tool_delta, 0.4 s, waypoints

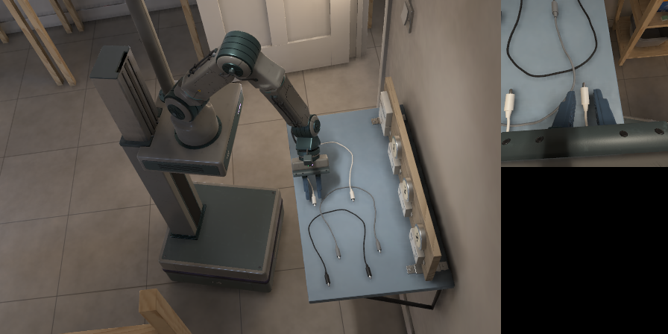R -7 1476 858, 3 79 -61, -100 -1 -6, 25. Camera 1503, -12 83 55, 99 14 0

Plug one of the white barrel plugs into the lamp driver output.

R494499515
